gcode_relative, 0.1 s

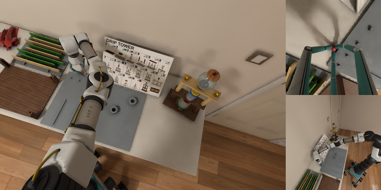R 588 -526 22, 0 0 -100, -53 85 0, 14, tips 0 -11 198, 12 8 199, -13 8 199. Base. Camera -25 -374 1001, 20 -33 -92, -69 -72 10

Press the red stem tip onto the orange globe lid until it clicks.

G91 G1 X0.0 Y0.0 Z0.0 A0.0 B0.0 C0.0 S0.0
